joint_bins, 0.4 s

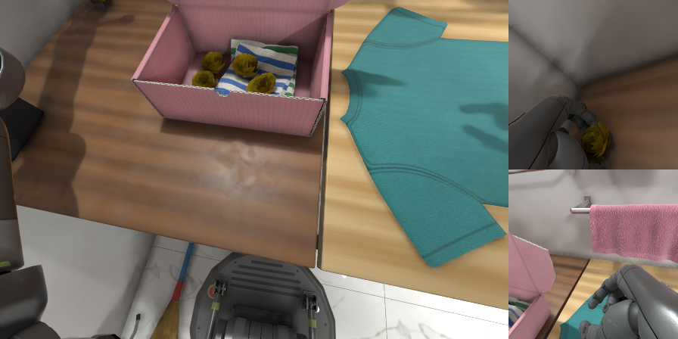R joints 119 70 -52 115 96 -69 66, 559 -214 926, 11 66 -74, 99 -6 8, 8, tips 15 30 124, 15 64 125, 7 44 74, -10 40 66, -22 39 59. L joints 129 31 -97 18 84 -61 15, 822 502 777, 5 3 -100, -89 -45 -5, 36, tips 15 -21 124, 24 -73 125, 7 -71 125, -10 -40 64, -22 -39 58. Torso joints 28. Base. Head 8 42. Camera 298 12 1023, 34 10 -93, 12 -99 -6

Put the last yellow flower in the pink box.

128 128 128 128 128 128 128 23 128 128 128 128 128 128 128 128 128 128 128 128 128 128 128 128 128 128 128 128 128 128 53 128 126 128 128 129 128 128 130 128 128 127 125 128 127 125 128 128 128 128 128 128
